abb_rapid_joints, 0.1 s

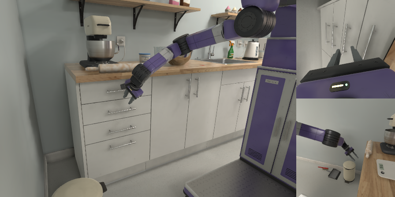R joints 86 78 -115 98 -148 87 7, 677 -483 766, -1 -69 -72, 37 -67 64, 40. Torso joints 369. Camera 1090 494 1107, -47 -83 -30, -87 49 2
MoveAbsJ [85.5,77.6,-114.7,98.2,-148.1,86.9,6.5], vmax, fine, tool0;
g_MoveTo 40.1;
Set_torso [368.7];

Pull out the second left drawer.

MoveAbsJ [85.9,73.6,-114.3,93.3,-152.3,84.5,13.2], vmax, fine, tool0;
